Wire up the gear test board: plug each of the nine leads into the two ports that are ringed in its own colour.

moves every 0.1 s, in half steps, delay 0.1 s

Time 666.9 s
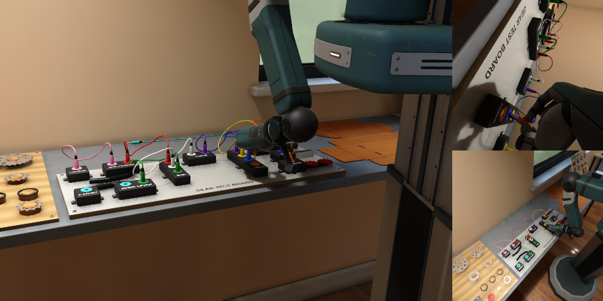C518 R523589529518551584403497523000t517537606i519554608m507545562e523481516

hold
hold
hold
hold
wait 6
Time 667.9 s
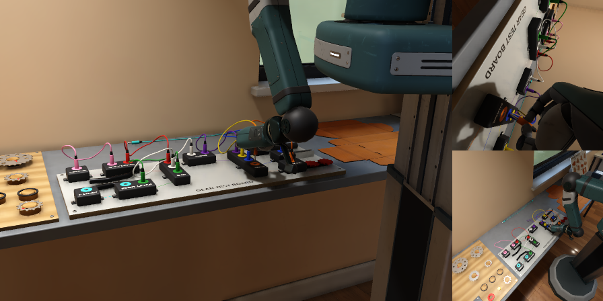C518 R523589529518551584403497523000t516537606i519554608m507545562e523481516

hold
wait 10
R500510506501500501500
R501518508503502503500
R500516506
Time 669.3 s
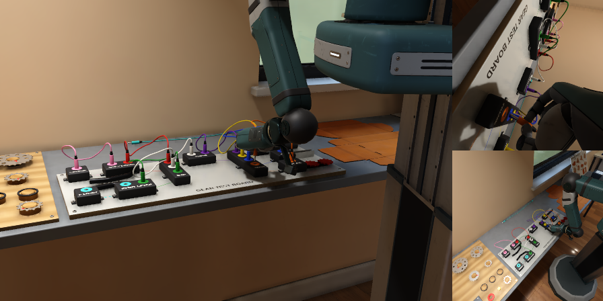C518 R523591530518550585403496523000t516537606i519554608m507545562e524483516

R500508503
R500506500
R501506499
R500504494i503487491
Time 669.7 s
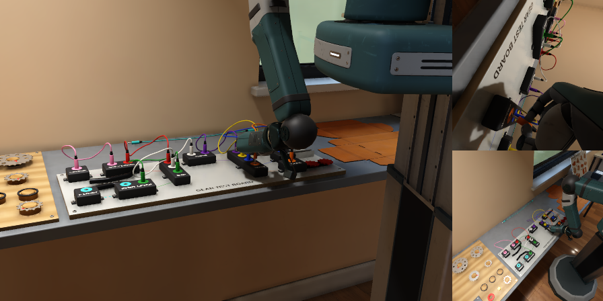C518 R524593531518550585403496524000t516537606i519554608m507545562e524485516

R499502492500498500500
R498502490
R498504490500498500500
R498506490
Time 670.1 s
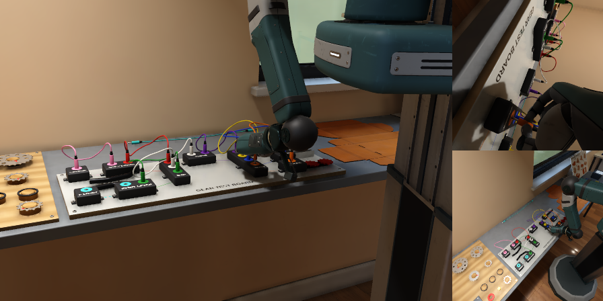C518 R523593529517549585403495522000t516537606i519554608m507545562e523486515

R499506492496500502500
R501504493489502504500
R501504496480506504500
R503504500473510506500
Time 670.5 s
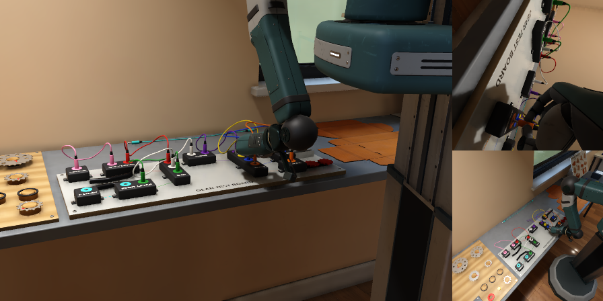C518 R523594528518556581403495525000t515537606i519555608m507545562e523483515

R503502505473512506500
R501502501489506504500
R501504496504498498500
R500504497504498498500
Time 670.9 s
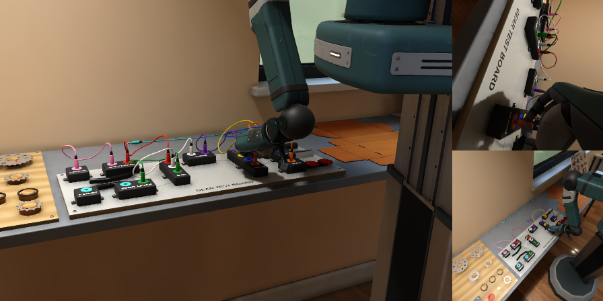C518 R523595528520563575404495529000t516537606i519555608m507545562e524479516

R500502500494502500500
R501502501493504502500
R500502500496502502500
hold
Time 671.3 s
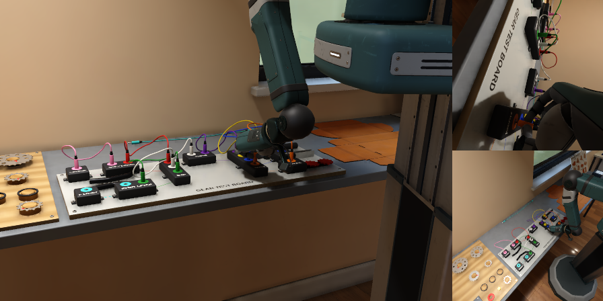C518 R523595529520565573405495530000t516537606i519555608m507545562e524478516

hold
hold
R501502501485508505500t502509496i502489493
R502502504468520512500t501503499i501496498
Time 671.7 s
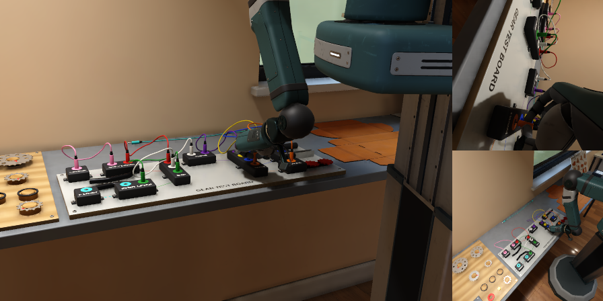C518 R523595529521568570406495533000t515537606i520555609m507545562e524476516

R503494505457528515500t500499500i499501500
R502484507454530516500t500496501i497503500
R501478508463528512500t500494501i499504499
R500478506474522509500i499503500
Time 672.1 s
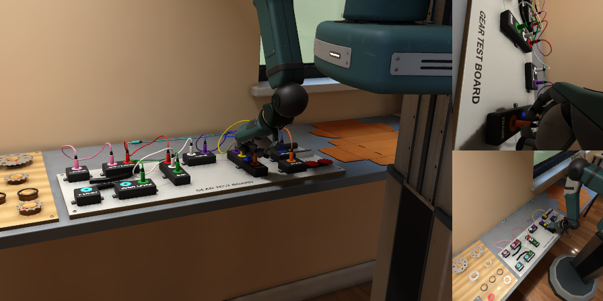C518 R524593529524587542415498552004t515533607i519558609m507545562e527461515

R500486503485512505500t500499499i499504499m500499502
Rt502505500i500494500m500498512
Ri501494500
Rt502504500
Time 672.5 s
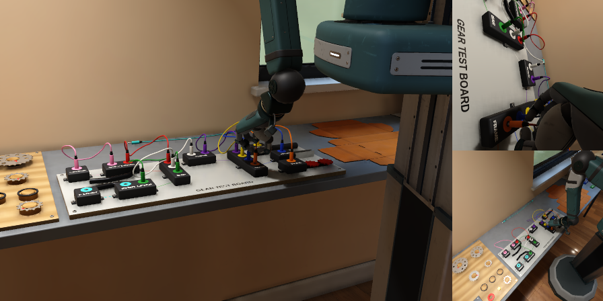C518 R524592529524591535418500557002t516534607i518558608m507543569e529456514

Rt501503500i501494499
Ri500499499
Rt501502498i501495497
Rt502511492i503486491m500500498
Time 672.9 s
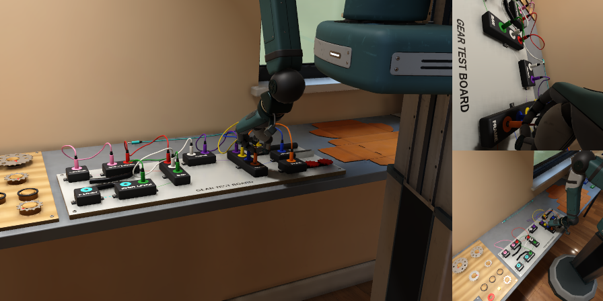C518 R524592529524590535418500557000t518536607i519555609m507543574e529456514

Rt503519487i505479485m500500497
Rt503522485i505478483m500500497
R498504496m500500497
R497508495m500500497
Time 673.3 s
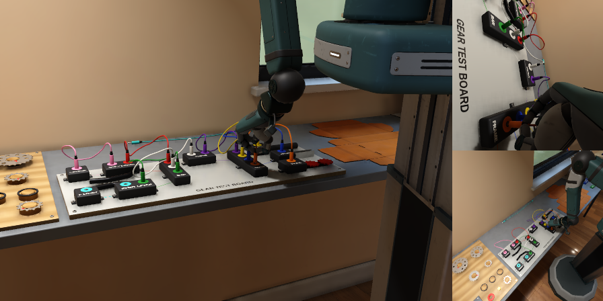C518 R524592529524590535418500557000t518536607i519554609m507543571e528456514

R498512496m500500497
R501516499i505478482m500500497
R503520497
R503524497t504522485m500500497
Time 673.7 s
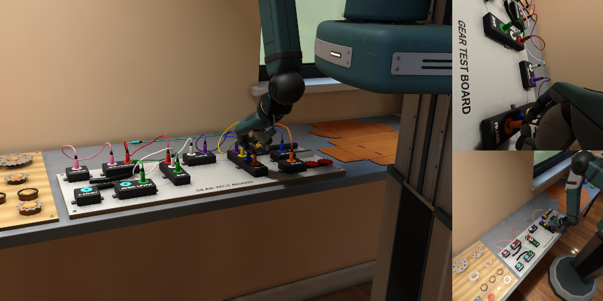C518 R523593529523591536418499557000t515537606i519552607m507543567e528458514

R502524494
R506522487t507518489i504482487m500500497
Rt508517489i504482487m500501498
Rt509517489
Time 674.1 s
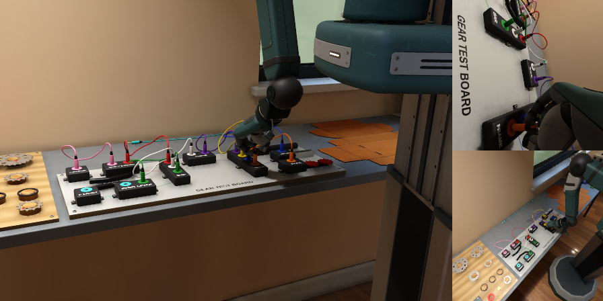C518 R522595530523591535418499557000t512546603i520547604m507544564e528460515

R510504485t509515490
R509496487i504484489
R509494487t507508494i502490494m500500502
R506492487t506495501i499504500m499499507
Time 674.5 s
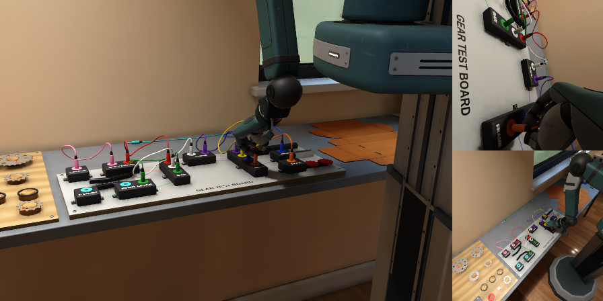C518 R523595530524591535418500557000t511548603i520546605m507544563e528459514

R503484484500498500500t505486504i498514502
R502478483t505485504i498514502m499500509
R499484489501498499500t506485505m500500507
R499494492t506488503m500499504
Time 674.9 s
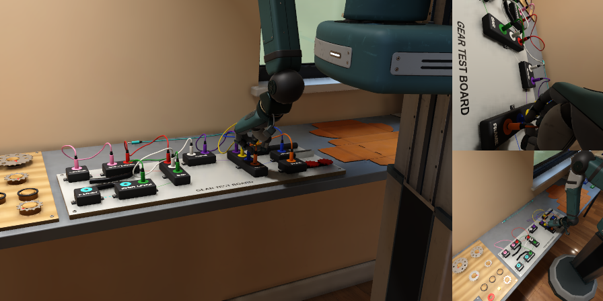C518 R523591528524591535417500556000t513537606i518560607m506543573e528456513

Rt508491501m500500502
Rt505497499
R501500501500500500500t501502499m500501500
Rt498504499
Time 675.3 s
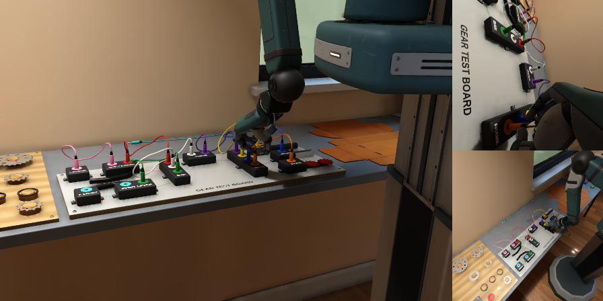C518 R523591527524591535417500556008t520529607i518561608m506543575e528456513

R500502500
R501506501
R504510504500502500500
hold
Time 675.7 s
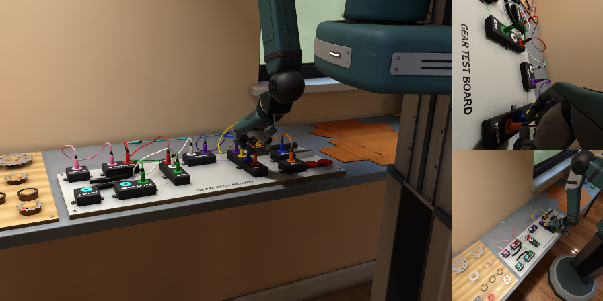C518 R523592528524591535417500556005t518533606i518561608m506544574e528457514

hold
hold
Rt500503500i501495500
hold
Rt500503500i500495500
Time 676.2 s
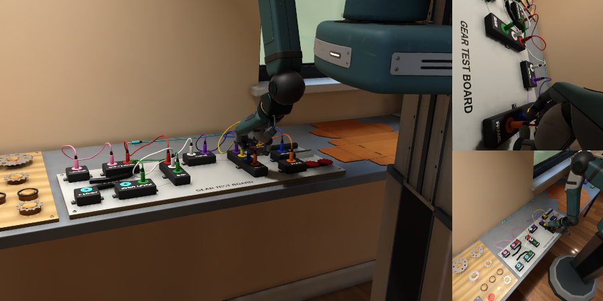C518 R524593528524591535417500556002t518534606i519558608m506544574e528457514

Rt500501500i500495500
Rt500498500i500495500
Ri501495500
Rt500503498i501496498
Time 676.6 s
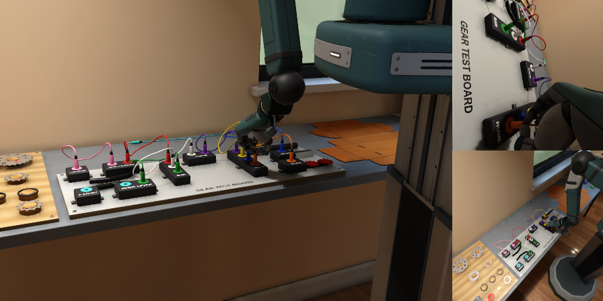C518 R524592528524591535417500556000t518533607i519554609m506544574e528457514

Rt501513493i502489492m500500497
Rt503521488i504483486
Rt503523486i504480484m500500497
R500504500m500500497
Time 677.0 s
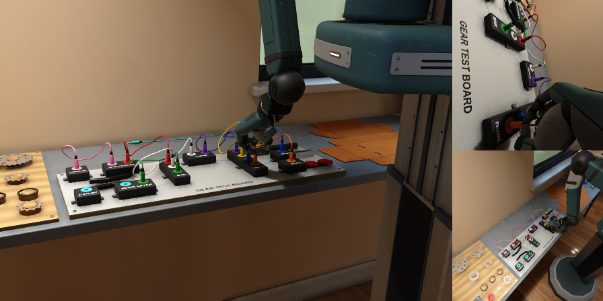C518 R523592528524591535417500556000t517535606i519554609m506544571e528457514

R500506500m500500497
R501512499i505479483m500500497
R503518500m500500497
R503522500
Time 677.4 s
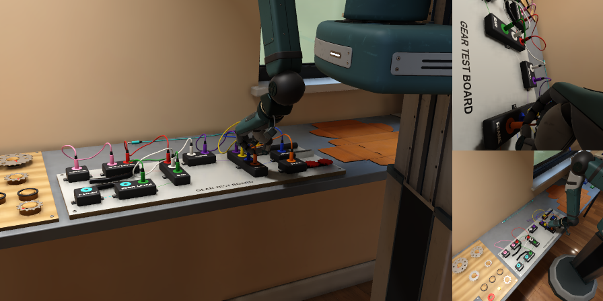C518 R523593528524591535417500556000t516535606i519554609m506544568e528458514

R504524498m500500497
R503522497
R501522496t505523485i505479485m500500497
hold
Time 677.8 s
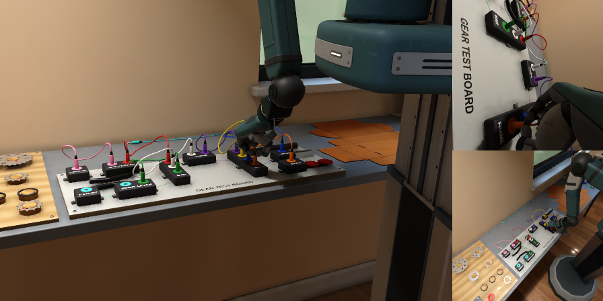C518 R523594528523591535417499556000t516535606i519554607m506544565e528459514

R505520494
Rm500501499
R505520497
R505516497
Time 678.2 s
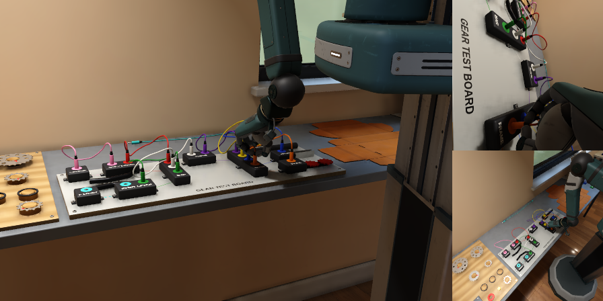C518 R523594528523591535417499557000t516535606i519554607m506545563e528459514

R504510498
R503504497t505521487i504481487m500500501
R503502497t503512493i502491494m500500502
R501496496t502502499i500503499m500500506
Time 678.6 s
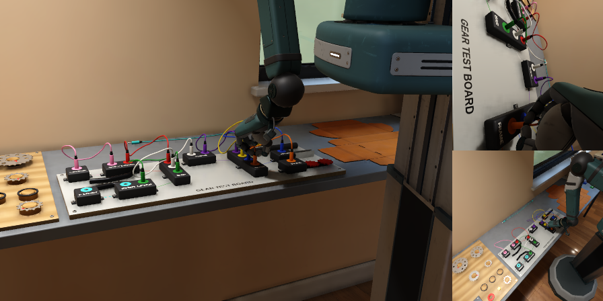C518 R523594528524591535417500556000t516535607i519554608m506545564e528458514

R500484494t502498500i499508500m500499506
R497480495500498500500t502496501i499508500m500499505
Rt501496500m500500503
R500498500t500498500i500502500m500500502
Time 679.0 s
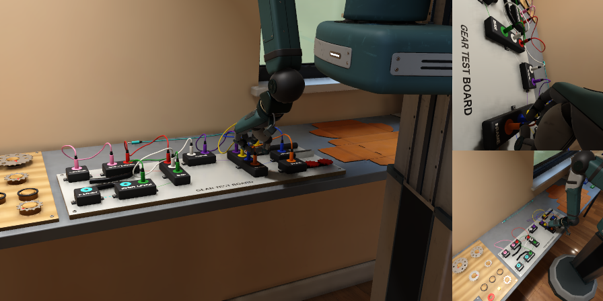C518 R523591527524591535417500556004t518533607i518561608m506544570e528456513

Rm500500502
Ri500499500m500500502
R498488496t499488500i499512500m500500502
R494468492501496501500t497482506i497522509m500500502
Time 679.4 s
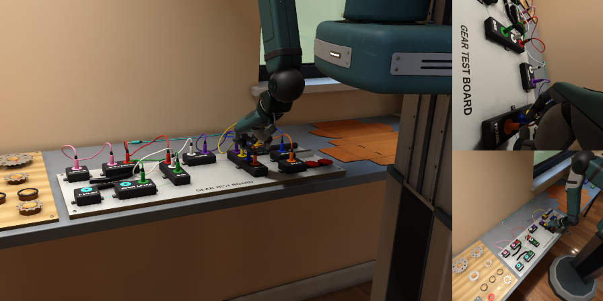C518 R523591527524591535417500556006t518532607i518562608m506544572e528456513

R493446493t498481513i497524517m500500502
R493428502501498501500t500481516
R497422519504500501500t500487511
R501426538510502504500t500492505i500503502
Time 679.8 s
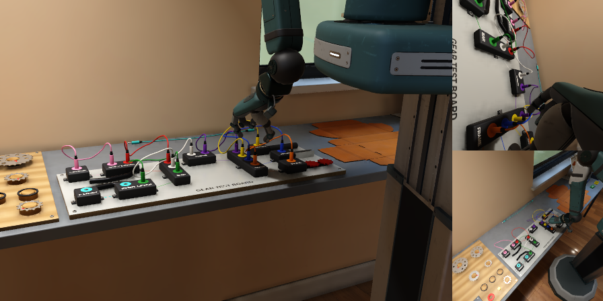C518 R521579527523590537416499554043t516508621i515588624m506544574e528445509

R503444554516504506500t500497502
R503472564519506506500t499499501
R502496561517504505500t500499500
R503510551514504502500t499499500
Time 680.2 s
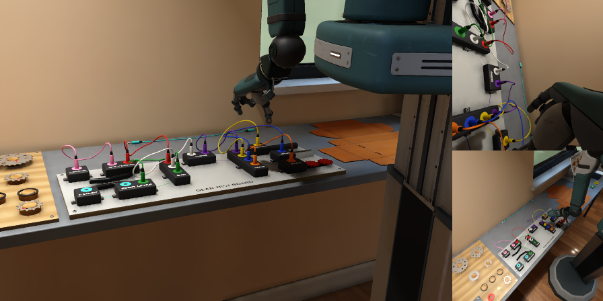C518 R522569540521586547418489557049t515503625i515591625m506544574e534437507

R502512534509502502500
hold
R500502503
hold
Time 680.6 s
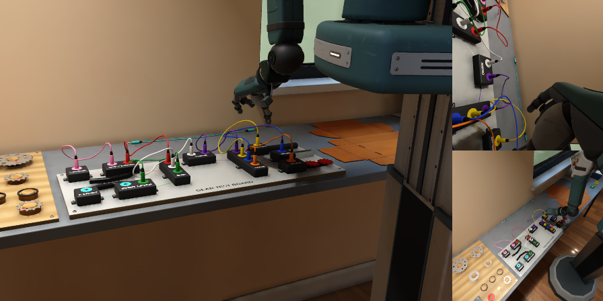C518 R522571544521584550419486557050t515502625i515591625m506544574e534440509

hold
B503500503
B513500510
B528501522
B542501533
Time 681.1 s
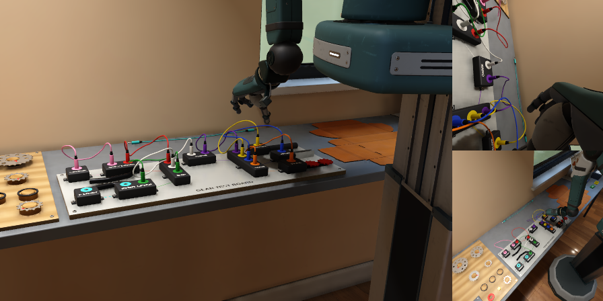C518 R517571543519584550418486556050t515502625i515591625m506544574e527440507

B552502540
R497500500 B559502545
B562503549
B560503547
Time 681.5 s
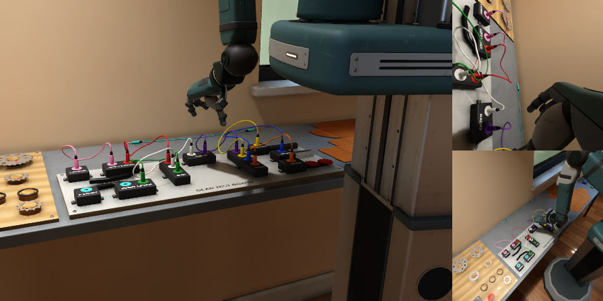C518 R487571534514584552413486547050t515502625i515591625m506544574e504440501

B555502543
B547502535
B535501528
B521501516
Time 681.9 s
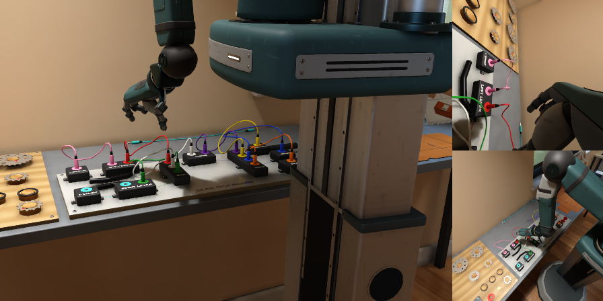C518 R450571517507584553407486534050t515502625i515591625m506544574e470440486

R504498501
hold
hold
hold
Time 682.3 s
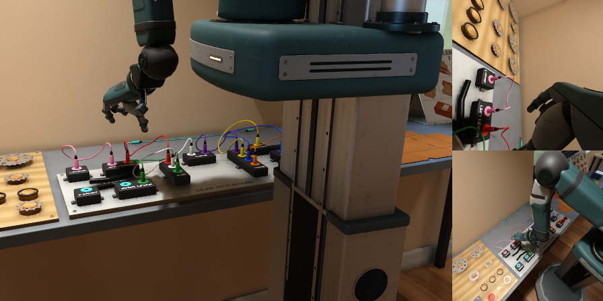C518 R446570515506584553406486533050t515502625i515591625m506544574e467440485

hold
hold
hold
R499500526490512505500
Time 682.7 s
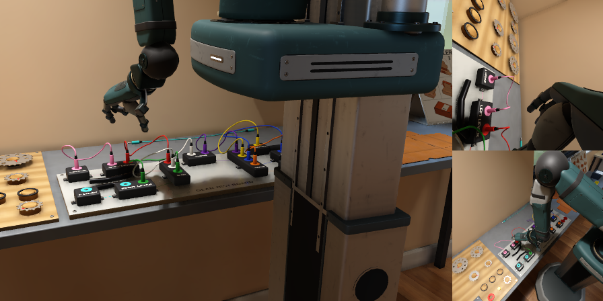C518 R445571515506584554406486532050t515502625i515591625m506544574e467440485

R495502554481524510500
R495502578472534513500
R494504591467540516500
R495504602464546519500
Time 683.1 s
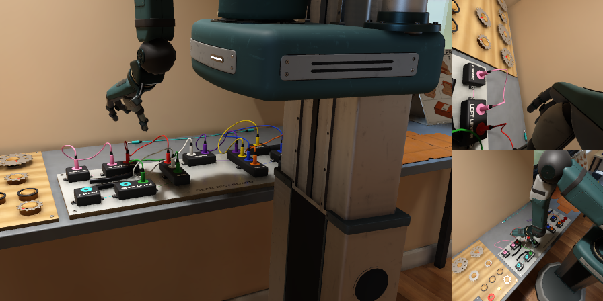C518 R445571524508590542413486547050t515502625i515590625m506544574e471438486

R497504606464548519500
R497504609464550519500
R497504609466550518500
R498506608467550519500
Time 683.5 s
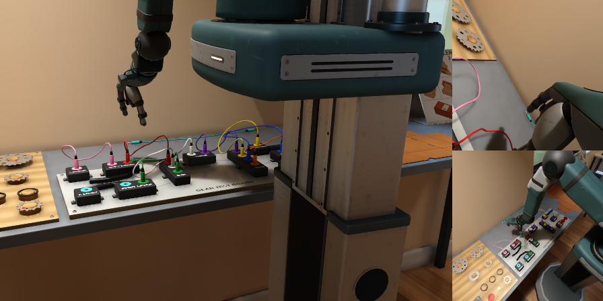C518 R443573548504599511441493580050t515502625i515590625m506544574e478441493

R498508608468552518500
R500508609468552518500
R498512611470552516500
R498524608473550516500
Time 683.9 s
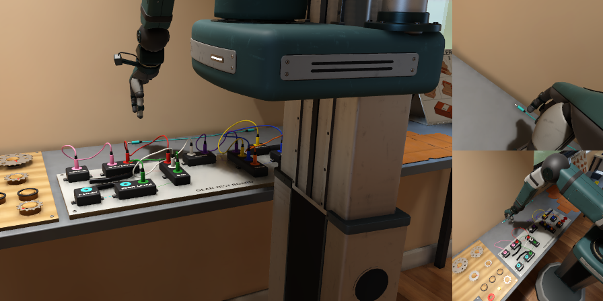C518 R442574567493599490470508595050t515502625i515590625m506544574e480450498

R498540602477546514500
R500558575484534510500
R501570547492520506500
R502566525497510503500
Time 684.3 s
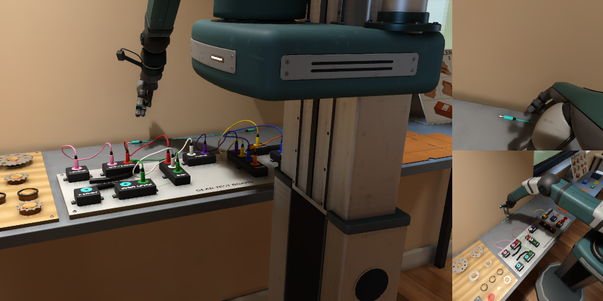C518 R440582586479595477500524597050t515502625i515590625m506544574e482473505

R500554516
R501530508
R500512503
hold
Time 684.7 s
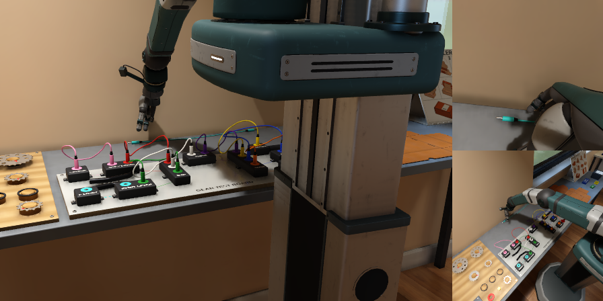C518 R440593590477594476504526597050t515502625i515590625m506544574e483489506

hold
R481510494502510507500
R465522488501520514500
R468534488502518513500
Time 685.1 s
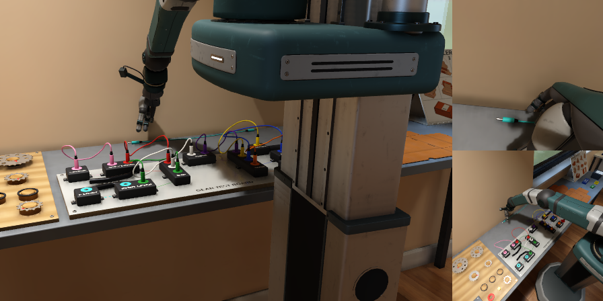C518 R438595590472594478508525597050t515502625i515590625m506544574e481490505

R484534491502510507500
R496524486502504504500
R506512478
R511502472500500500500
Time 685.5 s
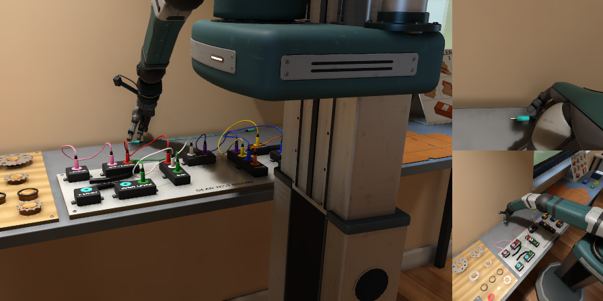C518 R434600587466592481513525596050t515502625i515590625m506544574e481493504

R514500469
R514496472
R510490477
R504476490
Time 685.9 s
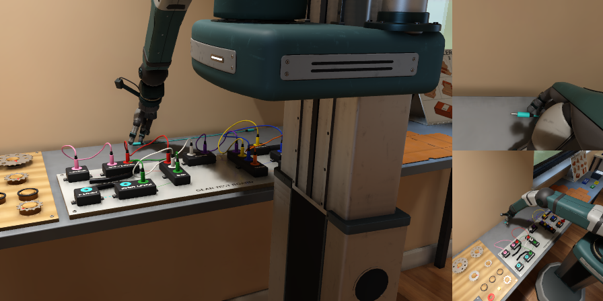C518 R437601582466592481513525596050t515502625i515591625m506544574e480485505

R500468503501498499500t500501499i500497496
R505480515507486493500t501507494i501488483
R514498523513472488500t501512486i501489483
R520510529517466483500t501511484i501491487
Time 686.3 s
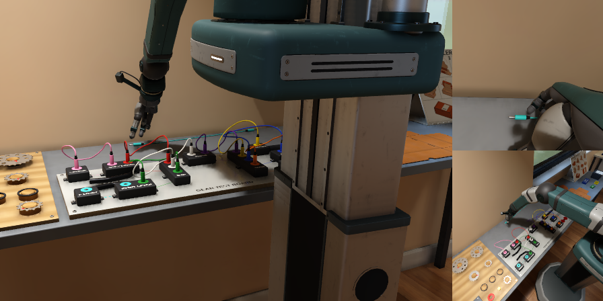C518 R438596582469593482510522597044t515505623i515584621m506544574e481480505

R522510530519464482500t500509487i501491496
R520512529520462480500t501510493i501490499
R520510529520462480500t501509498i501489500
R519512524519468482500t502511499i501495500
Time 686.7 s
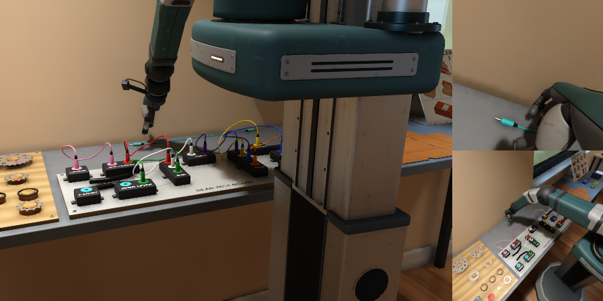C518 R443598589487599490482508598021t516521607i517570608m506544574e483486506

R517510523517472483500t500503500i500499499
R514514515512478487500t500500499i501497498m500500499
R509516511508486491500t500499500i500497500m500499500
R506514505504494496500t500502500
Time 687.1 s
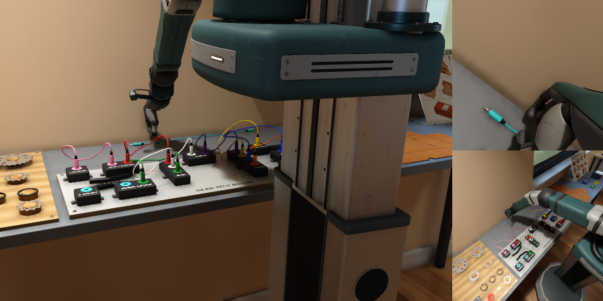C518 R447601593500600499465501594014t517526606i518565607m506544574e485491506

Rt500504500m500500501
R500500500t500504500
Rt500502499i500497499m500501500
Rt500504498i501494497m500500497
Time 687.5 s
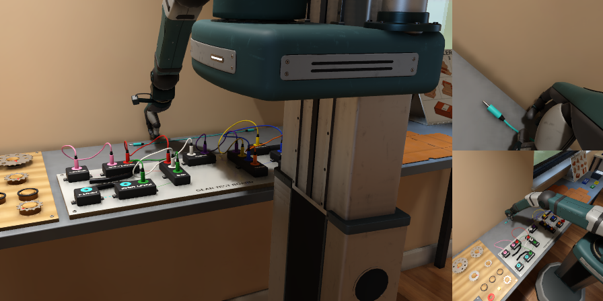C518 R447602594501600500463500593009t517529606i518563608m506543574e485492506

Rt500501500i500498500m499500500
Rt501504499i501497499m500500498
Rt500499502i499503502m500500502
Rt500499501
Ri499503501
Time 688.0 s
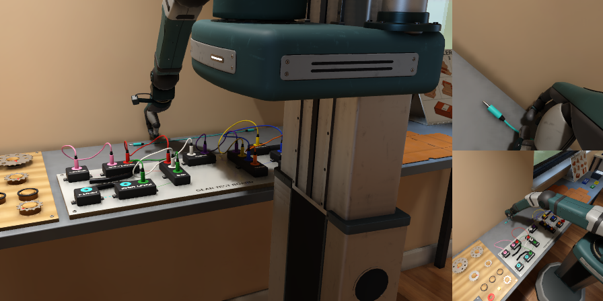C518 R447602594501600500464500593005t518532606i518561607m506543573e485492506

R496500499
R478504489500500503500
R460510478499500504500
R455518476499500504500
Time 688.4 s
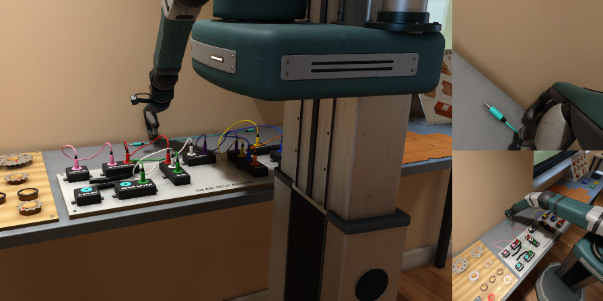C518 R444603592499600500464500593007t517531606i518563608m506543574e483492505

R459524480499500504500
R475526489
R490524494t500505500i500495500
R497514497500500500500
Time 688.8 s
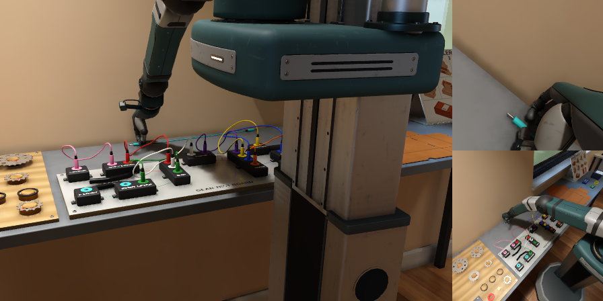C518 R438608589497600499463500593007t517531606i518563608m506543574e481498503

hold
Ri500495500
Rt500501500
Rt500497500i500499500
